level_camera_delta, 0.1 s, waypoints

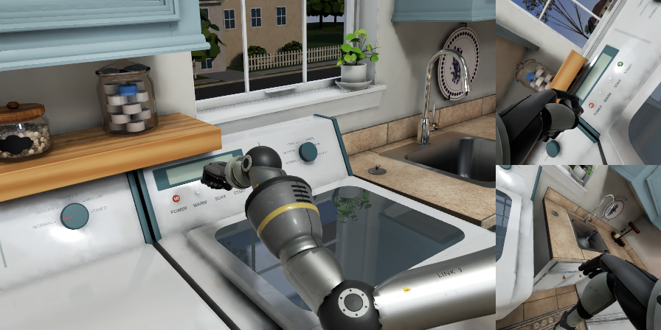R 638 330 850, 0 100 0, 20 0 98, 81, tips 13 -10 103, 18 89 104, 3 90 105, -11 90 102, -24 88 86. L -91 386 891, -43 86 27, 40 45 -80, 0, tips 27 -65 80, 24 -93 102, 4 -34 53, -8 -32 49, -18 -31 45. Camera 1499, -2 34 94, 100 5 0

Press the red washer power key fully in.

R500500500500500500500 L467526537506490505500t500500500m500500500r500500501l500500500
